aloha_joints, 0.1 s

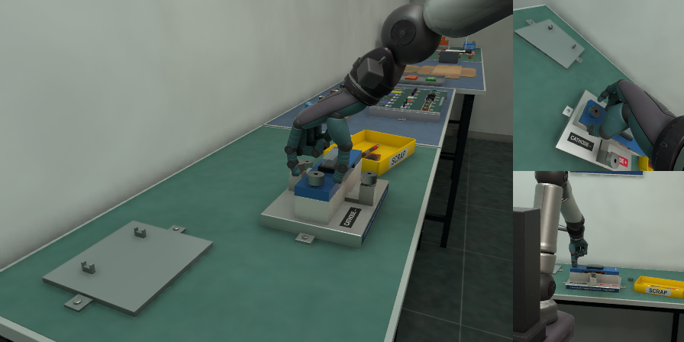R joints 3 16 8 105 5 23 -11, 563 62 103, 0 0 -100, 98 19 0, 34, tips 15 13 124, 15 81 126, 7 44 74, -10 40 66, -22 39 59. Torso joints 556. Camera 269 613 346, 56 -75 -36, -80 -60 0
[0.054, 0.271, 0.139, 1.832, 0.090, 0.403, -0.195, 0.35, 0.015, 0.013, 0.124, 0.015, 0.081, 0.126, 0.007, 0.044, 0.074, -0.010, 0.040, 0.066, -0.022, 0.039, 0.059, 0.556]

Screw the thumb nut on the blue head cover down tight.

[0.122, 0.278, 0.200, 1.827, 0.151, 0.413, -0.314, 0.34, 0.015, 0.016, 0.124, 0.015, 0.078, 0.126, 0.007, 0.044, 0.073, -0.010, 0.040, 0.066, -0.021, 0.039, 0.059, 0.555]
